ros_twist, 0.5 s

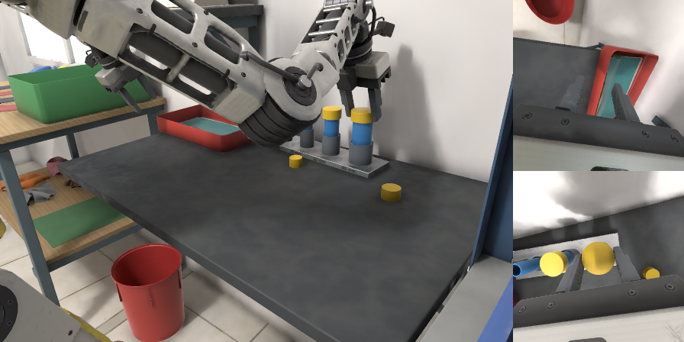R 549 -446 121, 35 -13 -93, -32 -95 0, 47. L 549 110 105, 44 -15 -88, 83 -29 47, 45. Base. Camera -212 -583 335, 82 41 -41, 43 -90 -4

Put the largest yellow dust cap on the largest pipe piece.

right_twist: {linear: {x: -0.002, y: 0.001, z: -0.027}, angular: {x: 0.01, y: 0.01, z: 0.00}}
right_gripper: {position: 0.039}
left_twist: {linear: {x: 0.000, y: 0.000, z: 0.000}, angular: {x: 0.00, y: 0.00, z: 0.00}}
left_gripper: {position: 0.045}
cmd_vel: {linear: {x: 0.000, y: 0.000}, angular: {z: 0.000}}
